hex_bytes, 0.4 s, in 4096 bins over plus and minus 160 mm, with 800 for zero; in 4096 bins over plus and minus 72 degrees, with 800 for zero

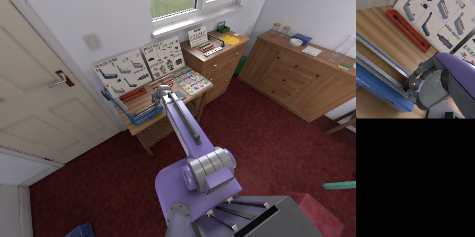R -174 744 643, 0 100 -2, -65 2 76, 18, tips 15 32 121, 24 66 122, 5 64 122, -8 30 72, -16 31 63. Base. Camera 831, 0 84 55, 100 0 0

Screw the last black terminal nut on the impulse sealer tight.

80780E8087FF7FCCD2F487F579784180084481880383B81C8037EF7CA7F57F37D0800800800
